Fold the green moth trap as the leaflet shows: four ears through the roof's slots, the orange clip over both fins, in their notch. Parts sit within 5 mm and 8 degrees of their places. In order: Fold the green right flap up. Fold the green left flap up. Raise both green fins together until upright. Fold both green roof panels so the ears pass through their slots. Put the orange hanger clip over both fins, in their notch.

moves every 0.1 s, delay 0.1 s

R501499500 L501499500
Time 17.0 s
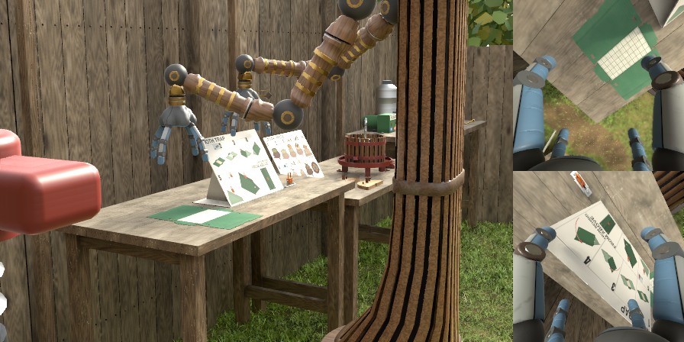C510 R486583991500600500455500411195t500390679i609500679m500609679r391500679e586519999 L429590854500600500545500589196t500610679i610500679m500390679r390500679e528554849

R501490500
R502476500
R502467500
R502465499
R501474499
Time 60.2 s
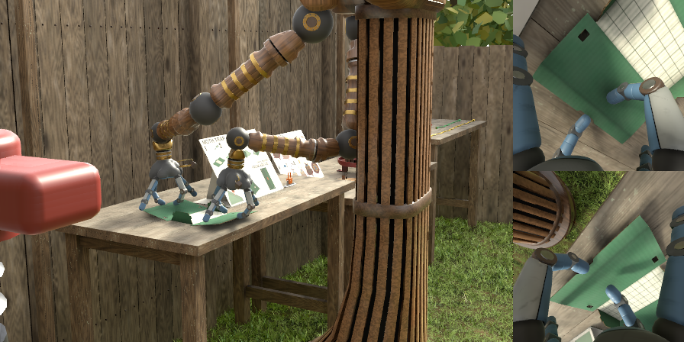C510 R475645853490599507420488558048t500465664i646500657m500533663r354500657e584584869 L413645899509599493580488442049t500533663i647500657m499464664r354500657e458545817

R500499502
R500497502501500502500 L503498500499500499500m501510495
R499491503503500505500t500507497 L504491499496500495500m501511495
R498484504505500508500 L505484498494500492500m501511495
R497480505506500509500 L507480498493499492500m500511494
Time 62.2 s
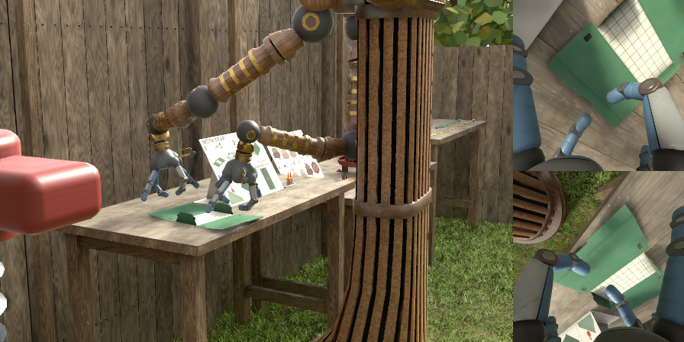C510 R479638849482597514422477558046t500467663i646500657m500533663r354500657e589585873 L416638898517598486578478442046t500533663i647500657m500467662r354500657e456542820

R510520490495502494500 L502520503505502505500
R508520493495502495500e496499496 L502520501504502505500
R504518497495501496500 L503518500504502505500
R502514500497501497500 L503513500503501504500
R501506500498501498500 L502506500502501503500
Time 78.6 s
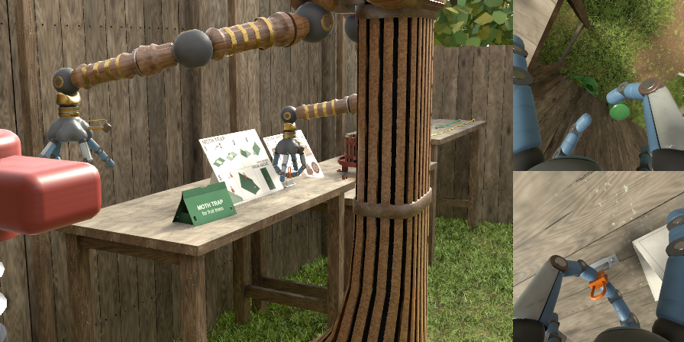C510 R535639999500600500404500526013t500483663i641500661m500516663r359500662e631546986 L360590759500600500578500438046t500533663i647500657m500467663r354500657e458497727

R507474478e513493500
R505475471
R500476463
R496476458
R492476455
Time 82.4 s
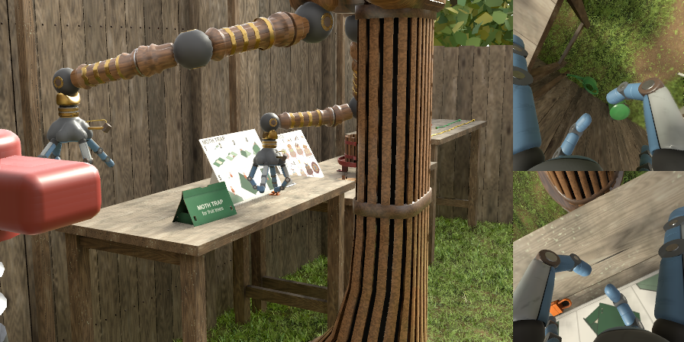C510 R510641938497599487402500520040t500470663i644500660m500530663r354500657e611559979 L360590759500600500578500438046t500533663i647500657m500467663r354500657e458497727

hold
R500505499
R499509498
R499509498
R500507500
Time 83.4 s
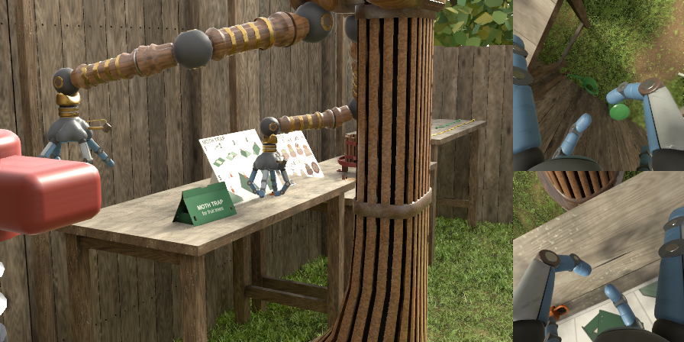C510 R510645937497599487402500520040t500470663i644500660m500530663r353500656e611560978 L360590759500600500578500438046t500533663i647500657m500467663r354500657e458497727

R514500492
R516500491
R518500490
R518500490
R517500490r502500501
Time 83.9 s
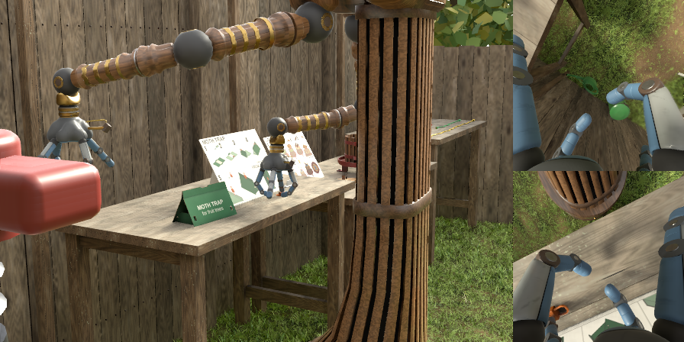C510 R519646932497599487402500520040t500470663i644500660m500530663r353500656e617560977 L360590758500600500578500438046t500533663i647500657m500467663r354500657e458497727

R515500491
R512500493r501500500
R508500496r502499501
R506500498r499499499
R503497499r498500498
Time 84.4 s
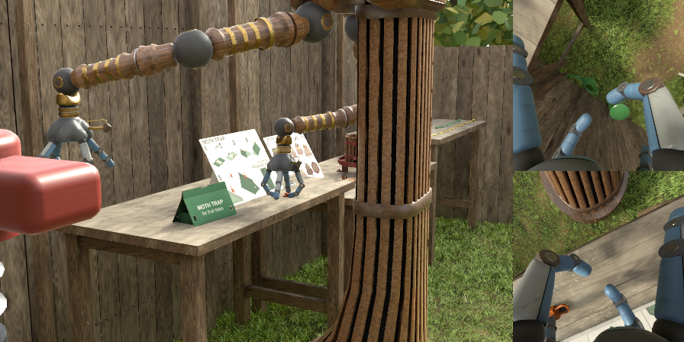C510 R524645928497599487402500520040t500470663i644500660m500530663r354500656e621559977 L360590759500600500578500438046t500533663i647500657m500467663r354500657e458497727

R502492501r498500498
R502485506500504500500r502500502
R503480513502508499500
R506482524503510498500
R508488534504511498500r500500501
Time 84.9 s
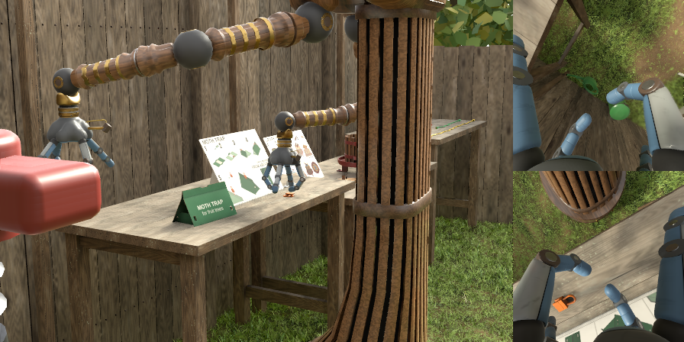C510 R525638934497599490405501530040t500470663i644500660m500530663r355500657e624557978 L360590759500600500578500438046t500533663i647500657m500467663r354500657e458497727

R509494539504510499500
R509499539503509499500
R510502540503509498500
R511503537503510498500
R511504533504510499500
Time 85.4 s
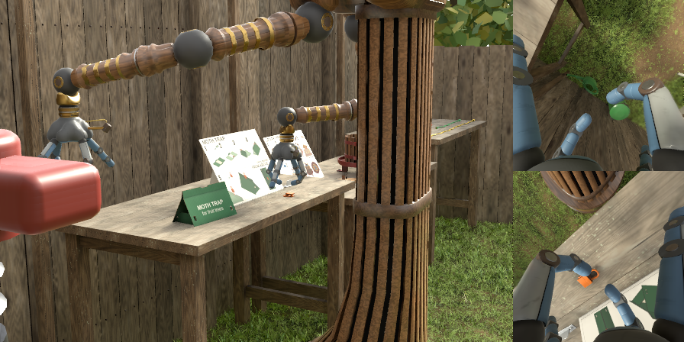C510 R529637955499600496412501548040t500470663i644500660m500530663r354500658e631553980 L360590759500600500578500438046t500533663i647500657m500467663r354500657e458497727

R511504526504508499500
R508502515502505499500
R504501505501502500500
R501500500
hold
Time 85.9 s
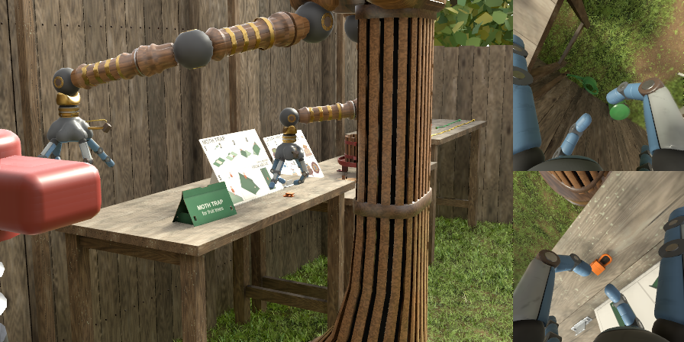C510 R532638963500600500416500555040t500470663i644500660m500530663r354500658e634552979 L360590759500600500578500438046t500533663i647500657m500467663r354500657e458497727

hold
hold
R501510501
R501521501
R501525501
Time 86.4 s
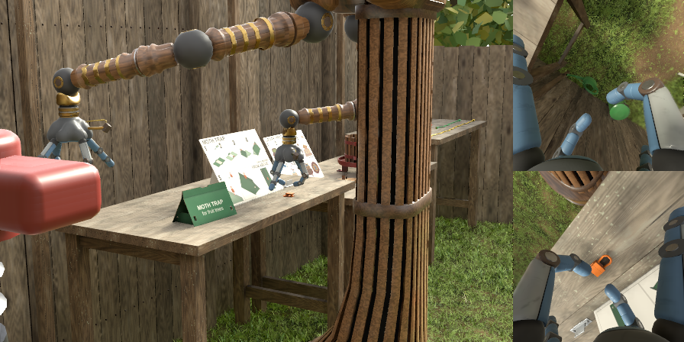C510 R532643963500600500416500555040t500470663i644500660m500530663r354500658e633553978 L360590759500600500578500438046t500533663i647500657m500467663r354500657e458497727

R501523501
R501519500
R502514500500501500500
R502507500
hold
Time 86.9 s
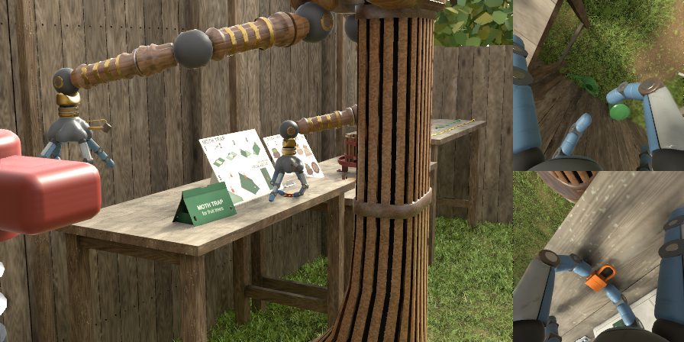C510 R532652963500600500417500555040t500470663i644500660m500530663r354500658e632556976 L360590759500600500578500438046t500533663i647500657m500467663r354500657e458497727

hold
Rt500503500i502500498m500498500
Rt500505500m500495500
hold
Rt500504500i503500497m500495500
Rt500504500m500495500
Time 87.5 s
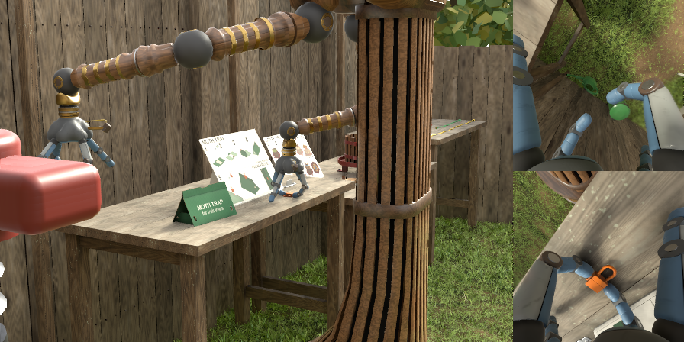C510 R532652963500600500417500555031t500474663i643500661m500526663r354500658e632556976 L360590759500600500578500438046t500533663i647500657m500467663r354500657e458497727

Rt500504500m500495500
Rt500499500m500499499
Rt500499500i503500498r501500501
Rt500500499i502500498r502500502
Rt500502499i501500499
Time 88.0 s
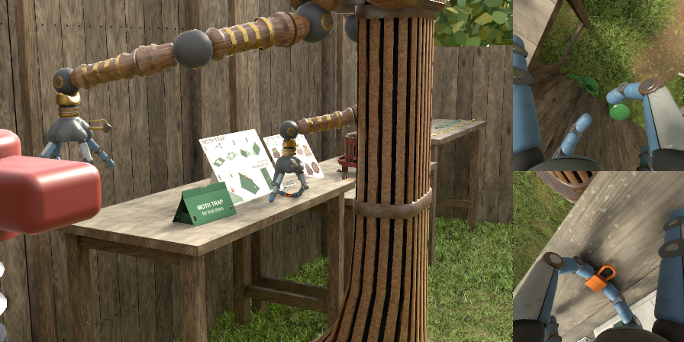C510 R532652963500600500417500555028t500476663i643500660m500524662r355500659e632556976 L360590759500600500578500438046t500533663i647500657m500467663r354500657e458497727

Ri498500501m500499500
Ri497500502r501500501
hold
R501499500m500498499 L504499502
R501494499 L514499510
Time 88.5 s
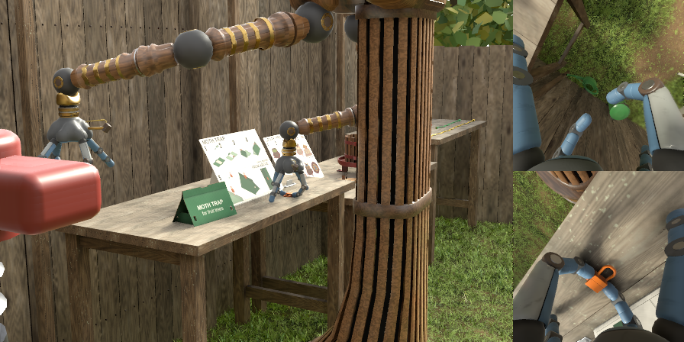C510 R532652963500600500417500555027t500477662i641500662m500524663r357500660e632556976 L360590759500600500578500438046t500533663i647500657m500467663r354500657e458497727

R500487498 L526499520
R500483495500497500500 L534500526e510500487
R498482491500494500500 L538501529e510500488
R496483487500490500500 L540501531e510501489
R495485482500486500500 L541502532e508504492
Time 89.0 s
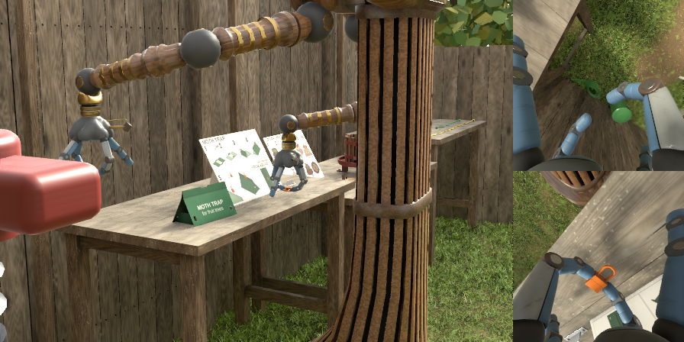C510 R531644959500600500412500548027t500477662i640500662m500524663r357500660e631553979 L377591773499600500578501438046t500533663i647500657m500467663r354500657e465497719

R494487478500483500500 L541504532e506503494
R493489477500483500500 L541504532
R493492476500483500500 L541504533
R492494475499483500500 L541504533500501499500
R492496476499483500500 L541504532e500506502
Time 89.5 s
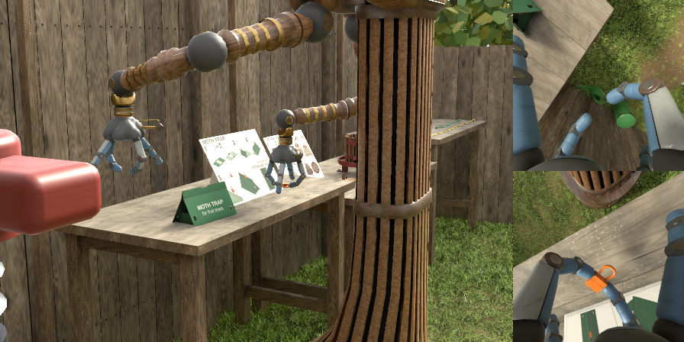C510 R527638946500600500402500517027t500477662i641500662m500524663r357500660e622551985 L398593791499600500578501437046t500533663i647500657m500467663r354500657e468500716

R493498478500484500500 L541504532e498506504
R495500480500484501500 L541505533e497507505
R496502483499483501500 L541505533e496510507
R497504488499483500500 L540505533e494511510
R499504493500485500500 L540506533e493512512
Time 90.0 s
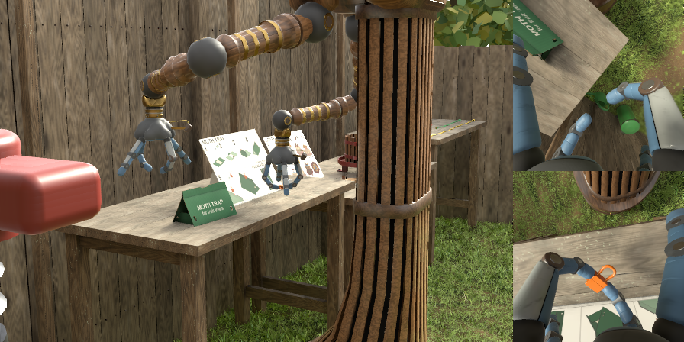C510 R523639936500600500401500485027t500477662i641500662m500524663r357500660e611549989 L420597809499600499578500437046t500533663i647500657m500467663r354500657e467504719

R500502497500491500500 L540506534e492513513
L540506533e491515516
R501500500 L540506533e489515519
L539506534e488516523
L539506534e488517525
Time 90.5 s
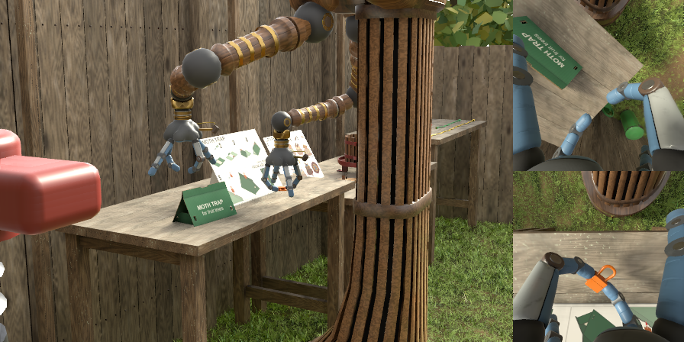C510 R523640935500600500403500477027t500477662i641500662m500524663r357500660e609548990 L441600828499600499578500437046t500533663i647500657m500467663r354500657e462512728

L539506534e488518527
L538507534e489521530
L538508535e489521533
L538507535501501500500e489519536
L537507536
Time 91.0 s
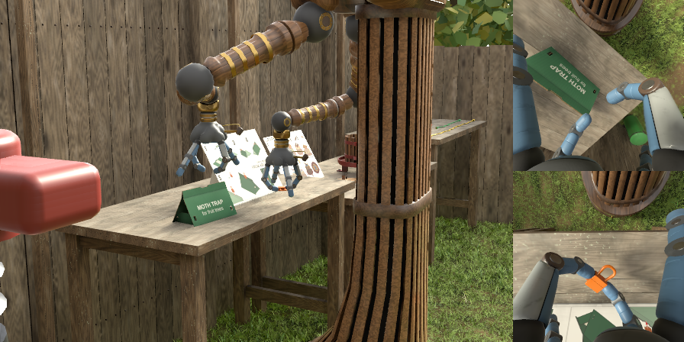C510 R523640935500600500403500478027t500477662i641500662m500524663r357500660e609548990 L461604848499600500577500437046t500533663i647500657m500467663r354500657e455522745

L536508536
L535508536
L533508535
L530507534e496516543
L525506530
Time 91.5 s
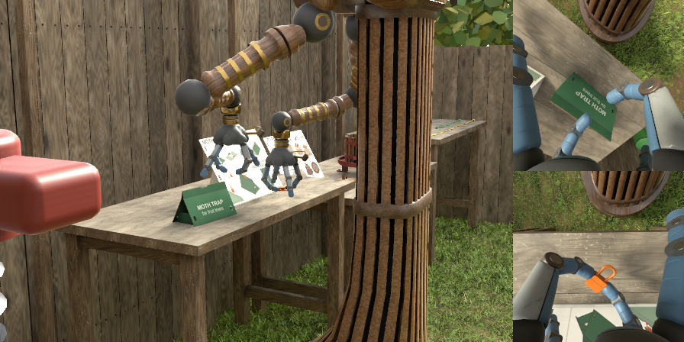C510 R523640935500600500403500478027t500477662i641500662m500524663r357500660e609548990 L478609868499600500577500437046t500533663i647500657m500467663r354500657e452534768

L520505525
L512503514
hold
hold
L500500498
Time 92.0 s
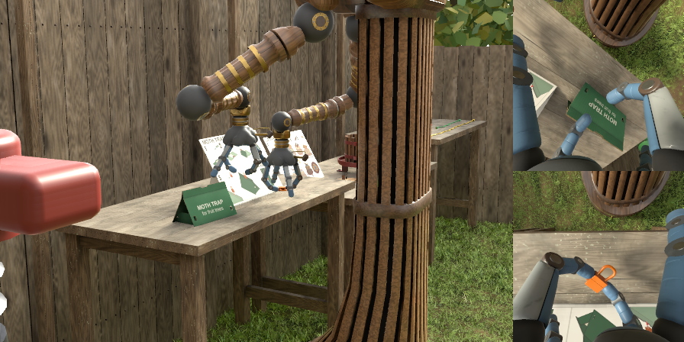C510 R523640935500600500403500478027t500477662i641500662m500524663r357500660e609548990 L483610875499600500577500437046t500533663i647500657m500467663r354500657e452537776

hold
hold
R500499499
R500499498 L500499498
hold
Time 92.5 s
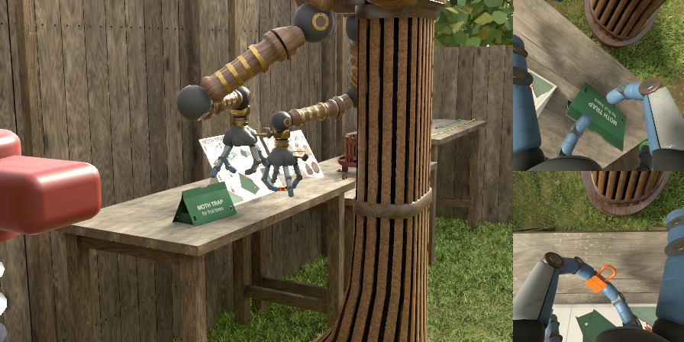C510 R523640935500600500403500478027t500477662i641500662m500524663r357500660e609548990 L483611875499600500577501436046t500533663i647500657m500467663r354500657e452537776

L500500499
hold
hold
L507509512
L514519524
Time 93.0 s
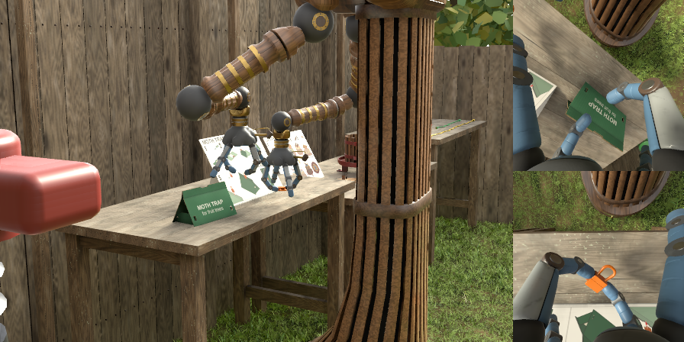C510 R523640935500600500403500478027t500477662i641500662m500524663r357500660e609548990 L484612877500600500577501437046t500533663i647500657m500467663r354500657e452539778

L519529522
L519535515500501500500e510516520
L519537511e510516517
L519536511e512517516
L519535514e514518519
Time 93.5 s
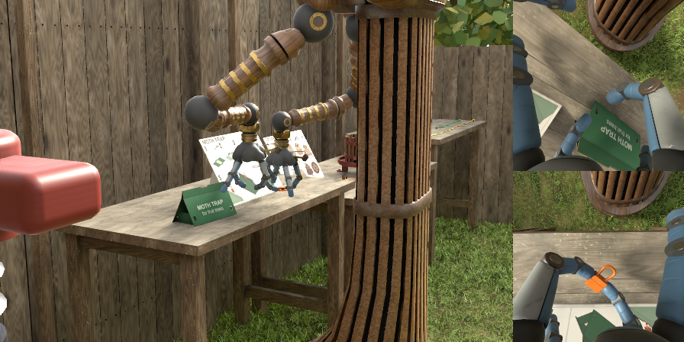C510 R523640935500600500403500478027t500477662i641500662m500524663r357500660e609548990 L493631887500600499577500436046t500533663i647500657m500467663r354500657e458548790

L519532518e515517522
L517527522e514515524
L514521523e513512524
L510514519e510508520
L508508514e507505515
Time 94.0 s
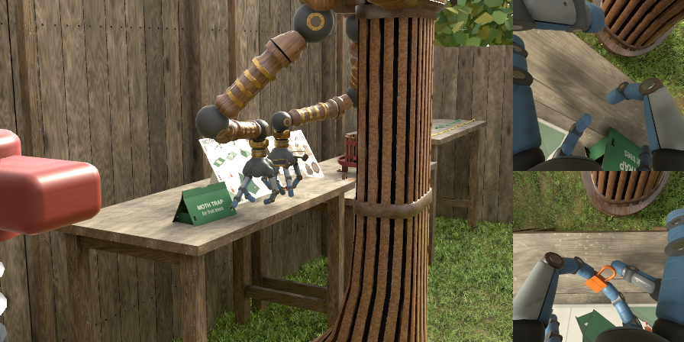C510 R523640935500600500403500478027t500477662i641500662m500524663r357500660e609548990 L501645899500600499577499436046t500533663i646500657m500467663r354500657e465556804

L504499505
L502493497
L501490494
L501489495
L501489497
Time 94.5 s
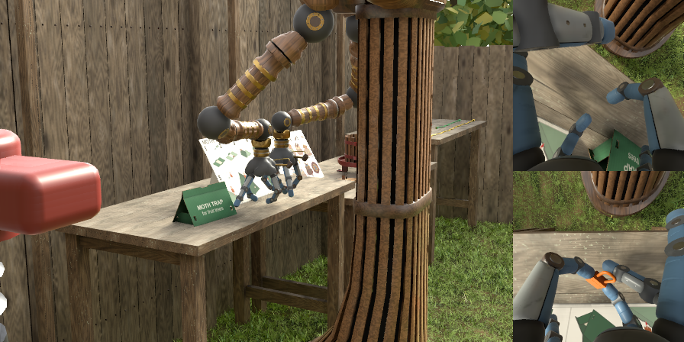C510 R523640935500600500403500478027t500477662i641500662m500524663r357500660e609548990 L503642899500600500577500436046t500533663i646500657m500467663r354500657e465555804

L500489499
L500489501
L500490502
L500490503
L499490505
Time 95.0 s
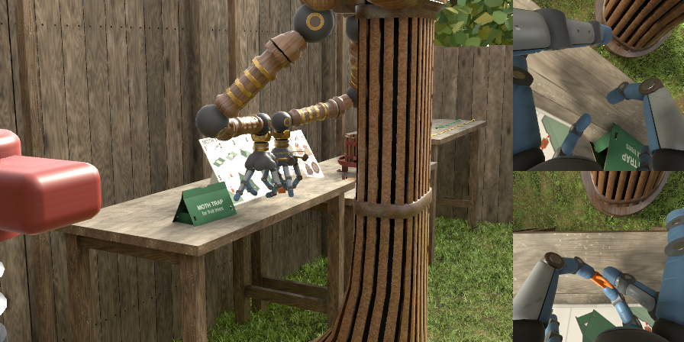C510 R523640935500600500403500478027t500477662i641500662m500524663r357500660e609548990 L502637900500600500577500436046t500533663i646500657m500467663r354500657e464554804

L499492506e497495508
L499494506
L499496504
hold
hold
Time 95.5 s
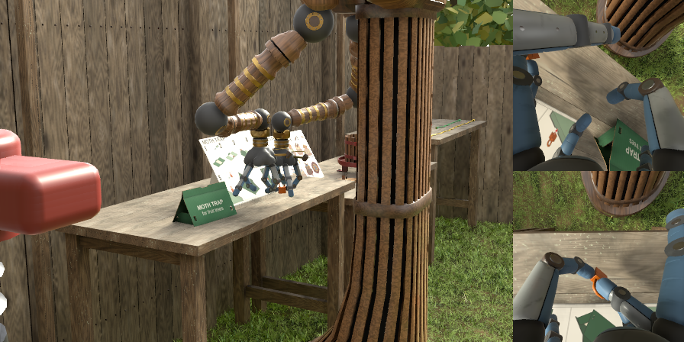C510 R523640935500600500403500478027t500477662i641500662m500524663r357500660e609548990 L502634903500600500577500436046t500533663i646500657m500467663r354500657e463553807

hold
hold
L495494492
L488489486
L484486482
L482485479
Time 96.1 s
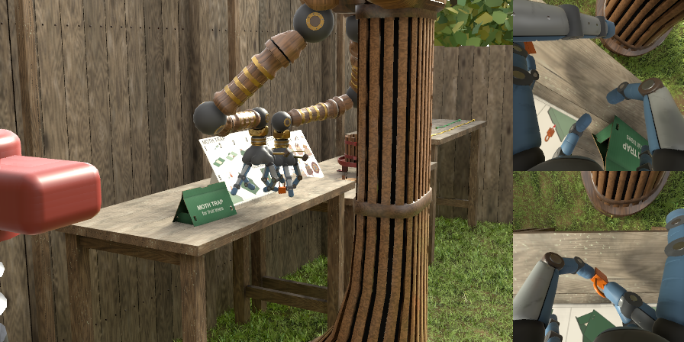C510 R523640935500600500403500478027t500477662i641500662m500524663r357500660e609548990 L498631900500600500577500436046t500533663i646500657m500467663r354500657e460551801

L480482476e487487476
L478479473e486483473
L477475468e487482467
R501500499 L476472464e488481463
R501505499 L480469462e490480462
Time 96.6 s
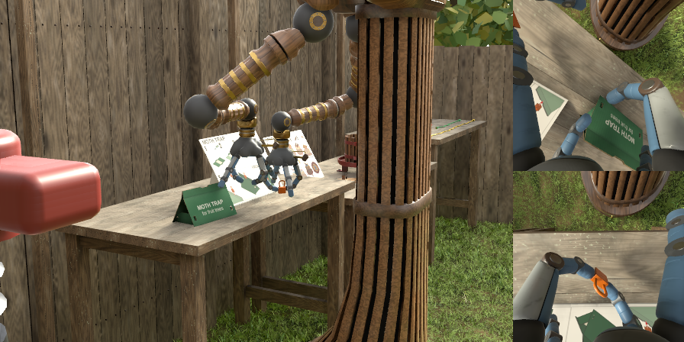C510 R523640935500600500403500478027t500477662i641500662m500524663r357500660e609548990 L487620885500600501577501436046t500533663i646500657m500467663r354500657e454542783

R500510499 L484467461e492479462
R500513499 L482473460e495479459
R501513498 L477480458e498478455
R501511499 L471485457e502477453
R501510499 L469488457e505477454
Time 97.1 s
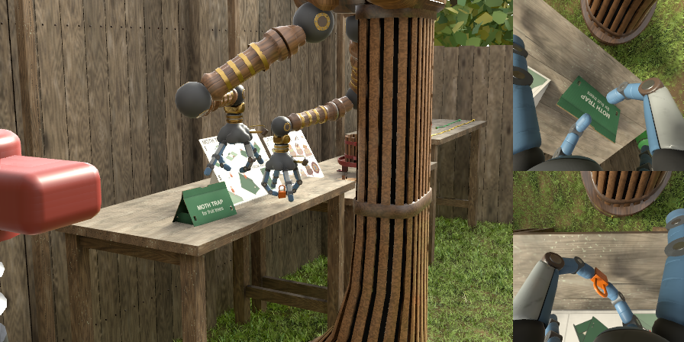C510 R523646935500600500403500477027t500477662i641500662m500524663r357500660e609550988 L475606863500600501577501436046t500533663i646500657m500467663r354500657e453530758

R500509499 L467490458e507478456
R500508500 L465492460499499500500e508478459
R501504500 L464493461e510478462
L463493462e511478465
L463494463e512481469
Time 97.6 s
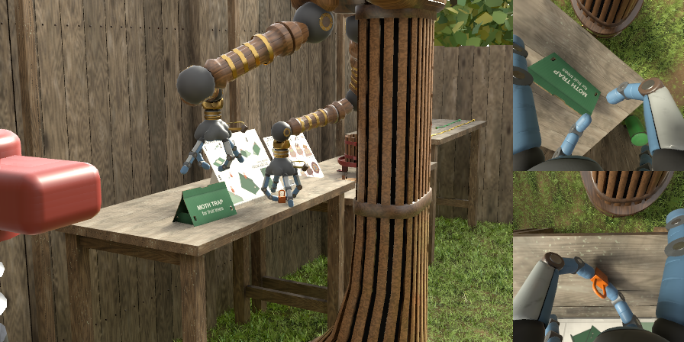C510 R523650935500600500403500478027t500477662i641500662m500524663r357500660e608551987 L457601840500600500577500436046t500533663i646500657m500467663r354500657e460518735

L462494463e512481472
L462494463500499500500e511480475
L462494464e511483478
L462494463e511486481
L462494463e510487484
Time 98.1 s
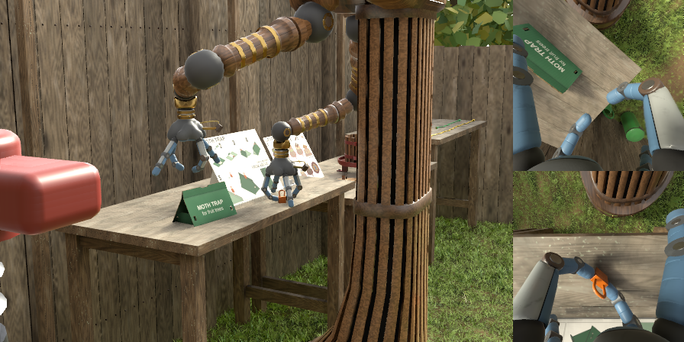C510 R523650935500600500403500478027t500477662i641500662m500524663r357500660e608551987 L436598820501600500577500437046t500533663i646500657m500467663r354500657e467509720

L462494464e508487487
L462494465e505487490
L461493465e504489492
L461493466499499501500e502491495
L460494466e500491497
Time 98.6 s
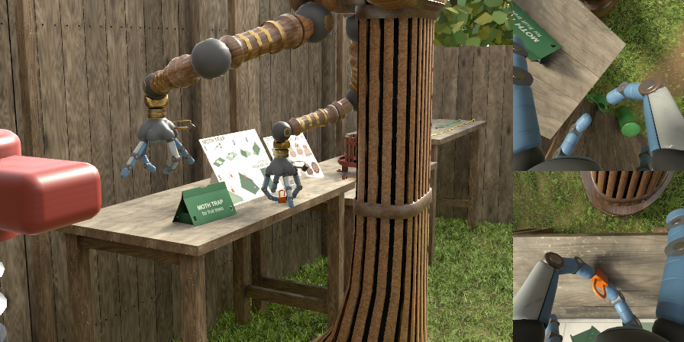C510 R523650934500600500403500478027t500477662i641500662m500524663r357500660e608551987 L414595800501600500578500437046t500533663i646500657m500467663r354500657e471502714

L460495466e498493500
L460494467e496493502
L460494468e494493504
L459494469e492496507
L458494469e490498510
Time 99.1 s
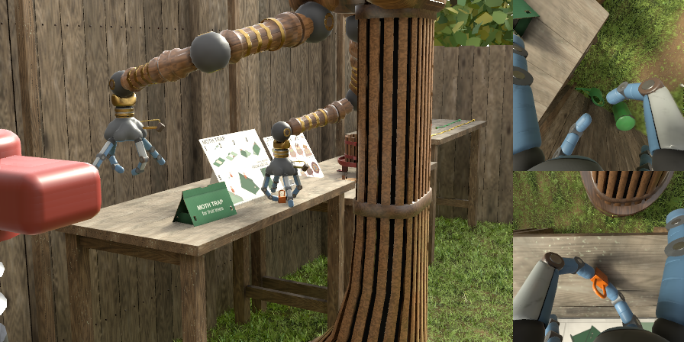C510 R523650934500600500403500478027t500477662i641500662m500524663r357500660e608551987 L392593781501600500578500437046t500533663i646500657m500467663r354500657e469499715

L460495470500499501500e486497513
L460496471e486496514
L463496473
L465496476
L468496479
